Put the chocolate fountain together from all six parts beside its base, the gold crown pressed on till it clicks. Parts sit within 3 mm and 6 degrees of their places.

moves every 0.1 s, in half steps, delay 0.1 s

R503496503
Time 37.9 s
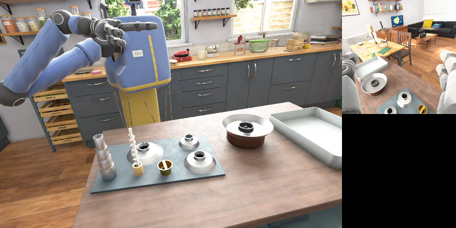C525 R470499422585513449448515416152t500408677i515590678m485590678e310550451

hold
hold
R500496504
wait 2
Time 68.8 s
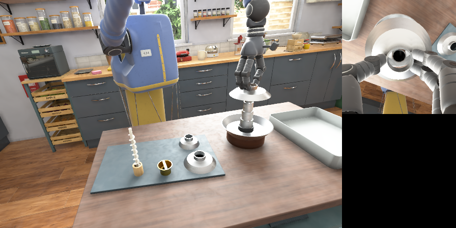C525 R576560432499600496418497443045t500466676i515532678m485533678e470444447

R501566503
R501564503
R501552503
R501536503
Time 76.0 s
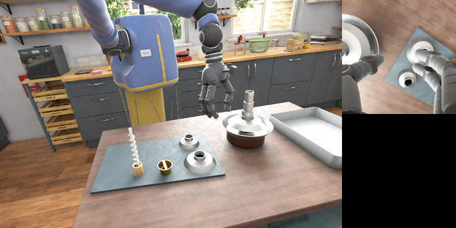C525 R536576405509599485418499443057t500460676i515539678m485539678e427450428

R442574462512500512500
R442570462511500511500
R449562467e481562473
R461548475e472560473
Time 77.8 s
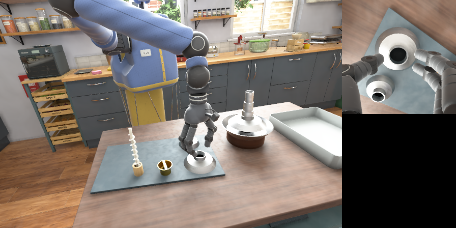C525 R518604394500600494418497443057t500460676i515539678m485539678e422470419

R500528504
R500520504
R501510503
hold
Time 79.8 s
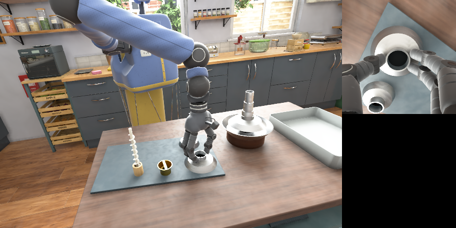C525 R518610395500600494418497443043t500464677i515530678m485528679e423473418

Rt500501500m500493499
Rm500493499
R499500502
Rt500506498i500497499m500496498
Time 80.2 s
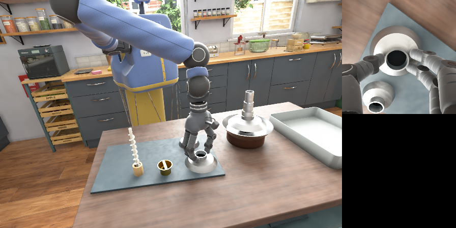C525 R518610395500600494418497443043t500462677i515530678m485525679e422473418

Rt500514497i500491498m500491497
Rt500521494i500486496m500486495
Rt500522493i500487496m500483494
Rm500482494
hold
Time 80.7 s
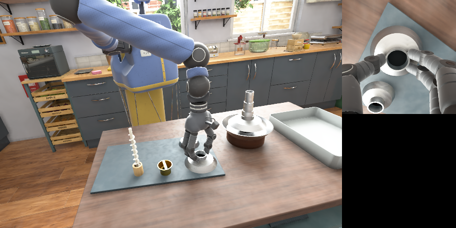C525 R518610395500600494418497443037t500465676i515525677m485525678e423473418

Rt500520494
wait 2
R501490503
R501478503
R499456502
R500434504
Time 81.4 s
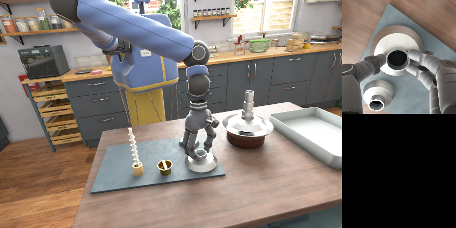C525 R518606394500600494418497443037t500465676i515525677m485525678e421471419

R508414508e498454514
R516404513
R526400520
R537402526
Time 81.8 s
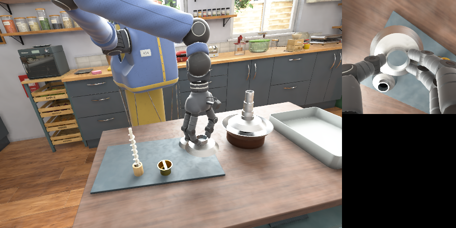C525 R521588397501600494418497443037t500465676i515525677m485525678e421460423

R548410531
R556416537
R559418540
R558420542e552458531
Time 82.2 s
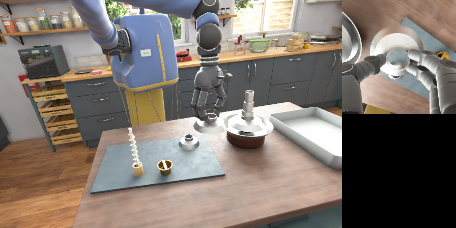C525 R532570403501600494418497443037t500465676i515525677m485525678e428450428

R561422541
R566426545
R570436549
R576446552e575464543
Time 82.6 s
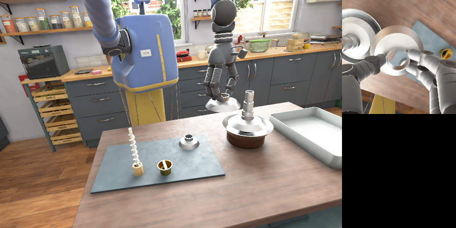C525 R545555412500600494418497443037t500465676i515525677m485525678e439442435

R583458555e584460553
R584468557e584476547
R584480557500502500500e582498537
R583488555
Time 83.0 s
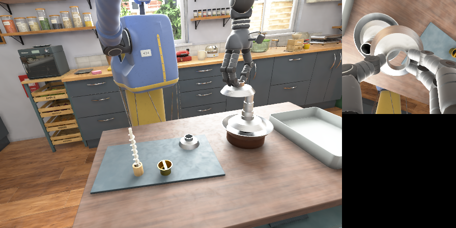C525 R563548424500600494417497444037t500465676i515525677m485525678e456436445

R571502547500500500500
R553510538i500488496
R529516523
R511516509
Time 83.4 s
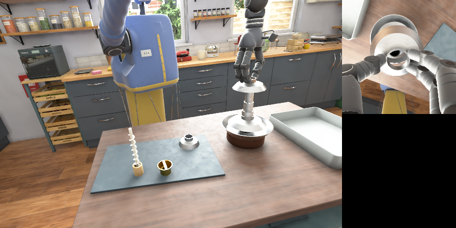C525 R574550431499600494417496444037t500465676i515525677m485525678e467438449

R501512503
hold
hold
hold
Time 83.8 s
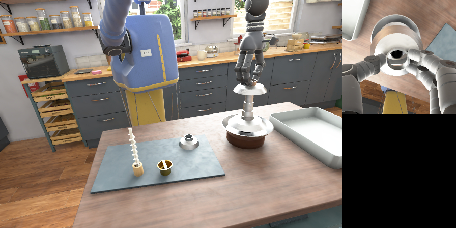C525 R575552431500600494417497444037t500465676i515525677m485525678e468439449

hold
R501506503
R501516503
R503534503501500503500
R503548503
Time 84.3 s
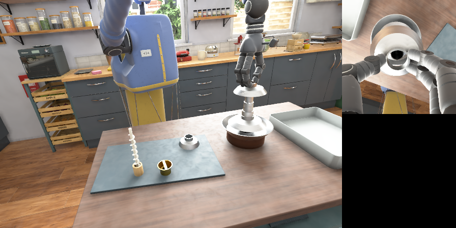C525 R575556431499600495418496444037t500465676i515525677m485525678e469441448

R503556503
R498552504
R498538504
R499524502
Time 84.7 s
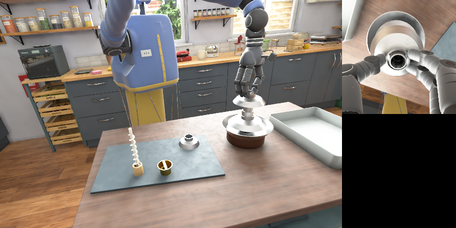C525 R575567431498600495417496444037t500465676i515525677m485525678e471448445

R501508503
hold
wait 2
R501498503
R501502503
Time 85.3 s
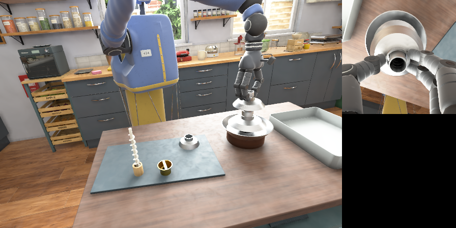C525 R575568431499600495418496444037t500465676i515525677m485525678e471449445

R501506503502500501500
R501506503
R501506503
R500504504
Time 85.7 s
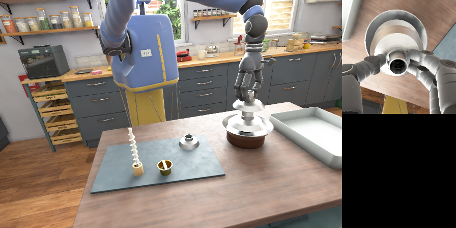C525 R575570431498600496418496444037t500465676i515525677m485525678e471450444

R500506504
R499506502
R499508502
R501508503
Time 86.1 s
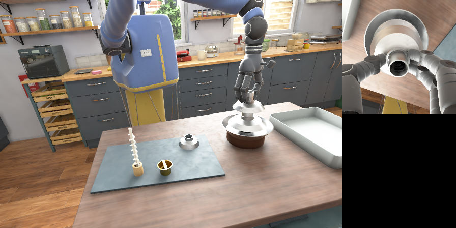C525 R575572431498600496418496444037t500465676i515525677m485525678e471451444

R501510503
R501508503
R501508503
R501508503
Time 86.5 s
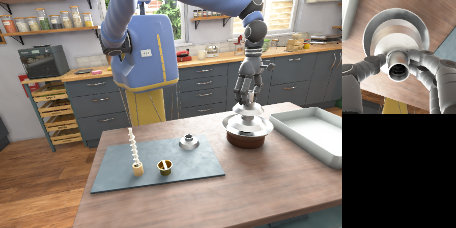C525 R575574431498600496418496444037t500465676i515525677m485525678e472452443

R499508502t500519495i500487496
R499508502
R500510504
R500510504
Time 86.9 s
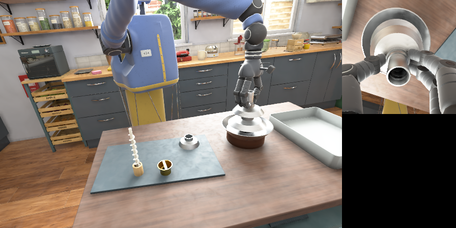C525 R575577431498600496417496444037t500465676i515525677m485525678e472454443

R501508503
R501508503
R501508503
R501508503
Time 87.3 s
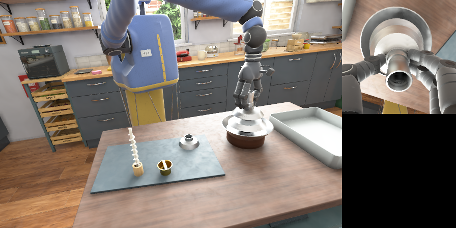C525 R575579431498600496418496444037t500465676i515525677m485525678e473455442

R501506503
hold
R501498503
hold
hold
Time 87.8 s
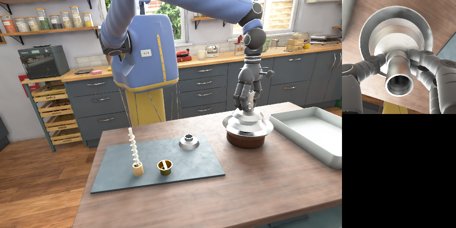C525 R575580431498600496418496444039t500464677i515526677m485525678e473456442

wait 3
Rt500514497i500491497m500488497
Rt500504499i500497499m500496499
Rt500499500i500501500m500501500
Rt500498500i500502500m500502500
Rt500497500i500503500m500503500
Rt500497500i500503500m500503500
Ri500503500
Rt500501500i500505501m500507500
Rt500503500i500505501
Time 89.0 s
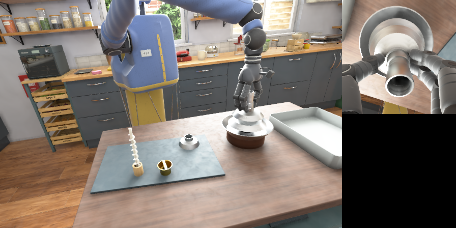C525 R575580431498600496418496444047t500461677i515530677m485530678e473456442

hold
Ri500503500
hold
Ri500501500
R498494504t500499500i500502500m500502500
R498486504
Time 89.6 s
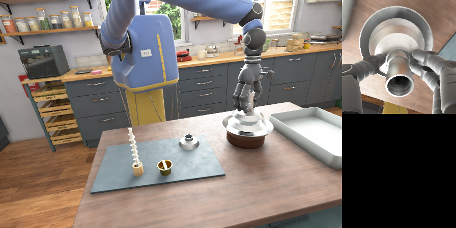C525 R575580431498600496418496444049t500463677i515535678m485535678e473456442

R501474503
R501454503
R500432504
R500410504
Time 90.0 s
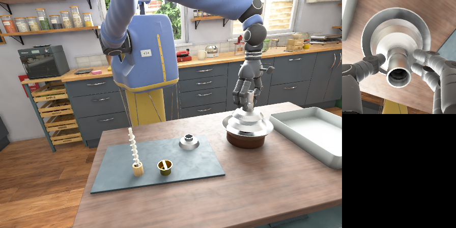C525 R575573431499600496417496444052t500462677i515536678m485537678e471451444

R500396504
R498392504
R490400502498500499500
R469430502494500493500
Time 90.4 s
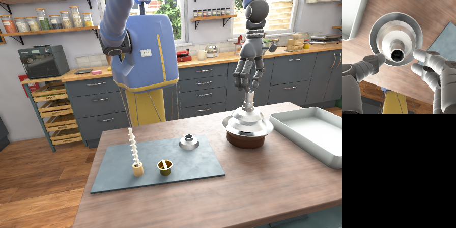C525 R575552431499600496418497444052t500462677i515536678m485537678e467439449

R444470500490500487500
R425520497487500484500
R419554496485500483500e396516447
R421570497487500486500
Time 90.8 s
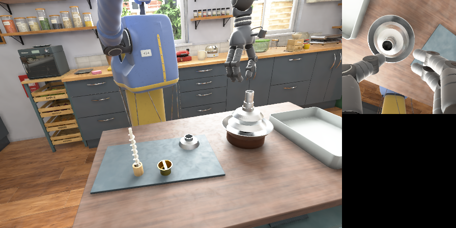C525 R562550430508599488417500444052t500462677i515536678m485537678e446437440

R425570498489500489500
R424572500493500495500
R423574498496500498500
R423574498499500502500
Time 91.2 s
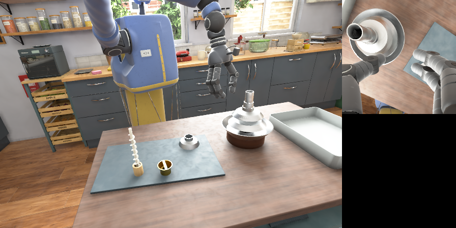C525 R546565429515597481417502444052t500462677i515536678m485537678e431444432

R424572496502500505500e453536472
R424572496505500509500e461536475
R424570494507500509500e464540476
R425570497510500513500e467542475
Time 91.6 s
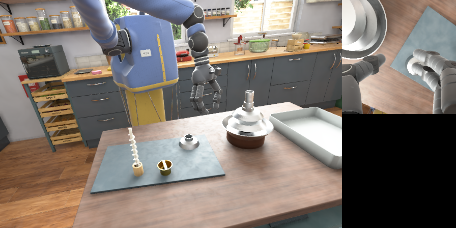C525 R529581428512598482417500444052t500462677i515536678m485537678e422451427

R428568496512500514500e473542478
R439558496512500512500e477538482
R449548498511502511500
R466530499508502508500
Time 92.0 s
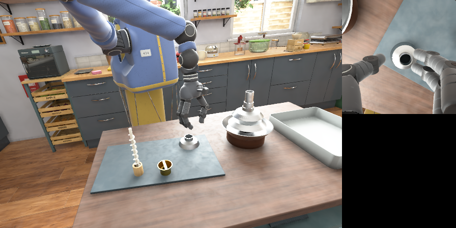C525 R514596427503600491417498444052t500462677i515536678m485537678e417458423

R480516500505500504500
R491506501
hold
hold
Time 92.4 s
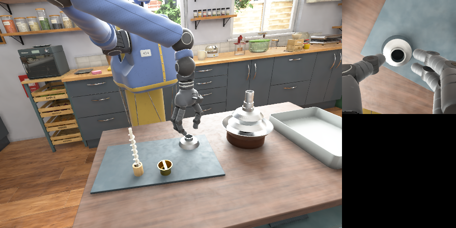C525 R510599426501600494417497444052t500462677i515536678m485537678e415460422

R500504504
R499512508
R500524511499500502500
R501530509
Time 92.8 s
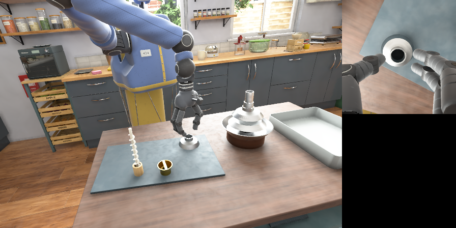C525 R510602427500600494417497444052t500462677i515536678m485537678e417462421

R501534507
R500532506
R500524504
R501514503
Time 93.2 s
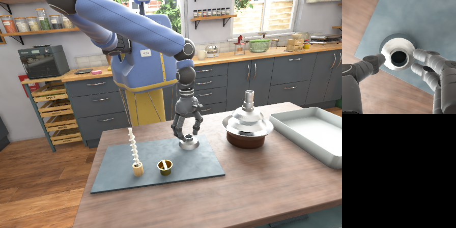C525 R510609428500600494417496444052t500462677i515536678m485537678e418466420

R501506503
hold
hold
Rt500504500i500496500m500495500
Rt500505500i500495500
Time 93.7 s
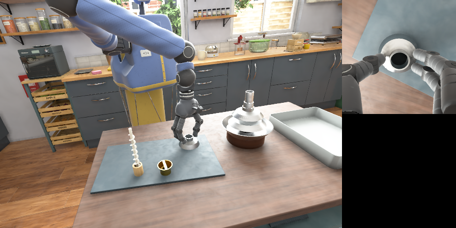C525 R510610428500600494417496444051t500463677i515536678m485536678e419467420

Rt500505500m500495500
Rt500505500i500495500m500495500
Rt500505500i500495500m500495500
Rt500505500i500495500m500495500
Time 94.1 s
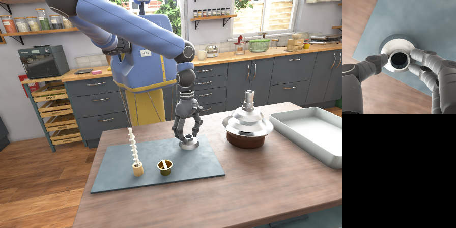C525 R510610428500600494417496444038t500469677i515529678m485529678e419467420

Rt500505500i500495500m500495500
Rt500501500i500495500m500494500
Ri500501500
Ri500501500m500493500
Rt500501499m500493499
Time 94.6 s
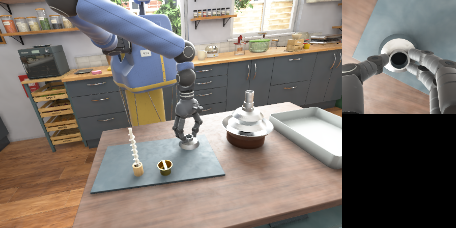C525 R510610428500600494417496444035t500469677i515527678m485526679e419467420

Rm500493499
Rm500492499
Rt500502500
Rt500502500m500492499
Rm500492499
Rt500502499m500492499
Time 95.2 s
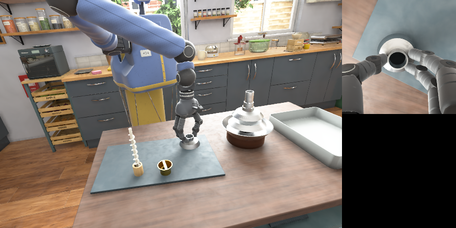C525 R510610428500600493417496444036t500466678i515527678m485522680e419467420

Rt500506498i500497499m500494498
Rt500515496i500491498m500489496
Rt500522493i500486496m500484494
Rt500523492i500487496m500483493
Rm500482493
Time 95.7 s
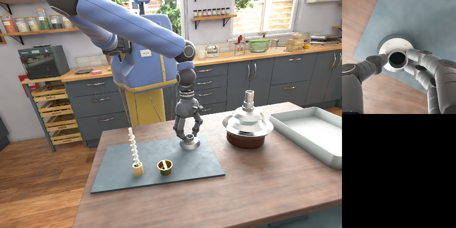C525 R510610428499600493417496444030t500469677i515522677m485521679e419467420

Rt500521493i500489496
hold
hold
R501492503
R501480503
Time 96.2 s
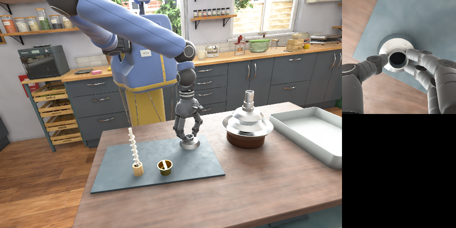C525 R510610428499600493417496444030t500469677i515522677m485521678e419467420

R501456503e486474507
R502434505e484460513
R509414504e484450517
R516404504e491450520
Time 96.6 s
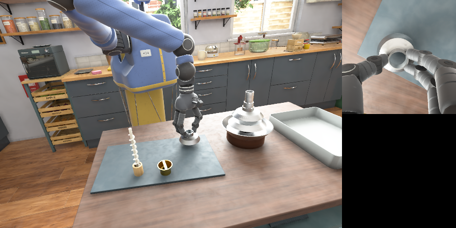C525 R510600428500600494417497444030t500469676i515522677m485521678e416459423

R529400504e506448522
R544404503e520450524
R557408504e535454526
R564414508e546462526
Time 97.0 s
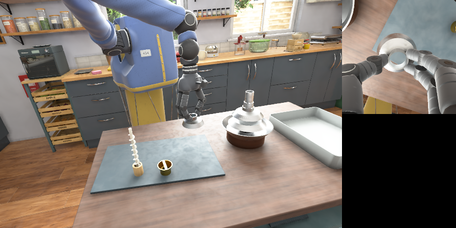C525 R517580428500600494417497444030t500469676i515522677m485521678e420447428

R569416507e549462527
R569418505
R571422506
R575426508
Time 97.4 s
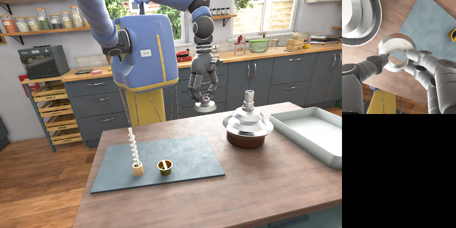C525 R532562429500600494417496444030t500469676i515522677m485521678e430439435

R586436508
R592448509
R598464509
R603474509e599500538
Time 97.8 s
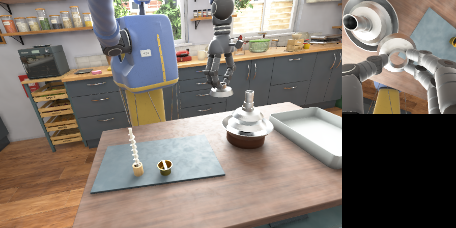C525 R550550430500600494417496444030t500469676i515522677m485521678e447435442

R603488509
R596500508
R571522506498500499500
R544540503
